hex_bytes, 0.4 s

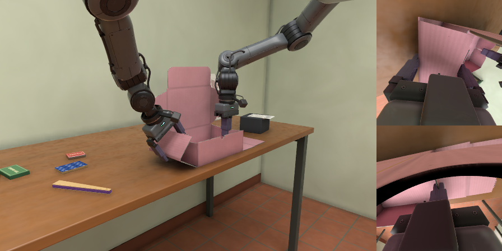R 150 270 1066, -1 100 0, 72 0 69, 2. L -50 263 870, 41 82 40, 59 -57 56, 94. Base. Camera 326, 0 22 98, 100 0 0

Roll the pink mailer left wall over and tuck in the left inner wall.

800800800800800800FF77869EC7BF88580C802000800800800
